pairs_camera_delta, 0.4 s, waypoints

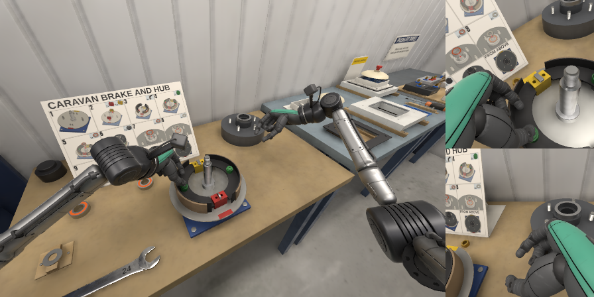R 134 -48 598, -66 73 20, -43 -58 69, 16, tips 15 25 124, 15 69 125, 6 43 74, -10 40 66, -21 39 60. L -117 80 488, 34 67 66, 21 63 -75, 15, tips 18 -26 124, 15 -69 126, 6 -44 74, -10 -40 66, -21 -39 60. Base. Head -8 32. Camera 491, 2 -77 -64

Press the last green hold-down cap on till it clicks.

R: position x=+0 y=+0 z=+2 rotation rx=-0.1 ry=+0.0 rz=+0.0 grip=+1 thumb thumb_x=+0 thumb_y=+0 thumb_z=+0 index index_x=+0 index_y=+0 index_z=+0 middle middle_x=+0 middle_y=+0 middle_z=+0 ring ring_x=+0 ring_y=+0 ring_z=+0 little little_x=+0 little_y=+0 little_z=+0 | L: position x=+1 y=+12 z=+11 rotation rx=-0.3 ry=-0.3 rz=+0.1 grip=+3 thumb thumb_x=-6 thumb_y=+3 thumb_z=+1 index index_x=+0 index_y=+0 index_z=+0 middle middle_x=+0 middle_y=+1 middle_z=+0 ring ring_x=+0 ring_y=+0 ring_z=+0 little little_x=+0 little_y=+0 little_z=+0 | base forward=+0 left=+0 turn_left=+0.0
